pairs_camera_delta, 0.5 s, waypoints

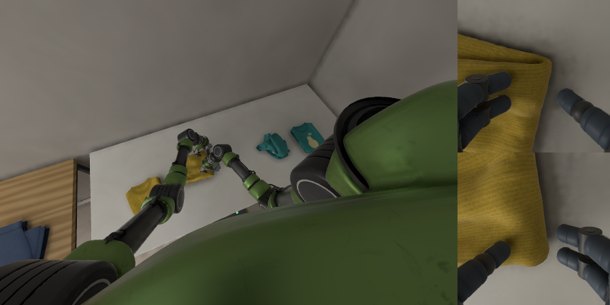R -114 111 955, -7 45 89, 95 -25 20, 40, tips 0 -29 145, 12 28 147, -12 28 147. L -168 -4 1010, -7 46 89, 88 -39 26, 40, tips 0 29 145, 12 -28 147, -12 -27 147. Base. Camera 964, 0 -43 -90

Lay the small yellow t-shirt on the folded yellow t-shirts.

R: position x=+0 y=+13 z=+25 rotation rx=-1.8 ry=-4.0 rz=+1.8 grip=-1 thumb thumb_x=+0 thumb_y=+0 thumb_z=+0 index index_x=+0 index_y=+1 index_z=+0 middle middle_x=+0 middle_y=+0 middle_z=+0 | L: position x=+0 y=+13 z=+24 rotation rx=-1.6 ry=-3.8 rz=+1.8 grip=+1 thumb thumb_x=+0 thumb_y=+0 thumb_z=+0 index index_x=+0 index_y=+0 index_z=+0 middle middle_x=+0 middle_y=+0 middle_z=+0 | base forward=+0 left=+0 turn_left=+0.0
